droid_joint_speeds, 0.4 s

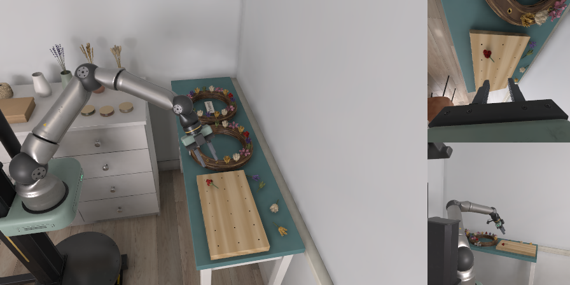R joints -49 53 -76 90 -142 -46 -126, 671 -53 165, 37 -44 -82, 93 26 28, 41. Torso joints 440. Base. Camera 541 -793 928, 14 73 -67, 98 -17 2

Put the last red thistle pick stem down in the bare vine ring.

[-0.16, 0.08, 0.03, 0.23, -0.18, 0.48, -0.78, 0.63, 0.000, 0.000, 0.000, 0.000]
